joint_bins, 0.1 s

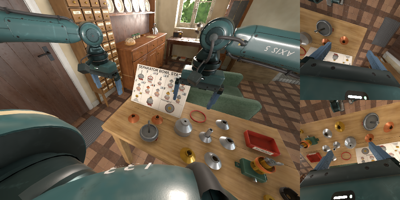R joints 104 14 -86 93 -76 97 -100, 417 4 329, 0 0 -100, 0 100 0, 110. L joints -15 118 20 116 116 -80 33, 368 354 315, 0 0 -100, 0 100 0, 110. Torso joints 448. Base. Head 24 42. Camera 106 34 582, 67 30 -68, 41 -91 0

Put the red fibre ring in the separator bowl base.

128 128 128 128 128 128 128 255 128 128 128 128 128 128 128 255 128 140 138 131 128 128
